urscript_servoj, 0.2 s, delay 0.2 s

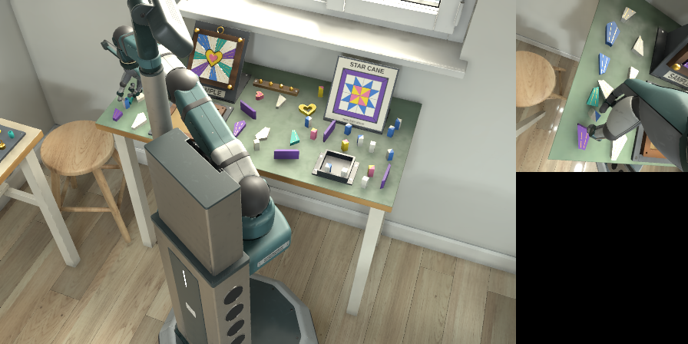R joints -85 57 47 76 82, 82 669 819, -60 -4 -80, 80 5 -60, 12, tips 16 22 124, 19 57 108, 6 40 64. Torso joints 468. Base. Camera -520 -737 2108, 42 51 -75, 76 -64 0
servoj([-1.4850, 0.9987, 0.8160, 1.3301, 1.4257])
rq_move(223)
set_thumb([0.016, 0.022, 0.124])
set_index([0.019, 0.057, 0.108])
set_middle([0.006, 0.040, 0.064])
set_torso([0.468])
set_base([0.000, 0.000, 0.0000])

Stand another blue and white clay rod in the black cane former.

servoj([-1.4895, 1.0064, 0.8406, 1.2963, 1.4294])
rq_move(224)
set_thumb([0.015, 0.022, 0.124])
set_middle([0.005, 0.041, 0.064])
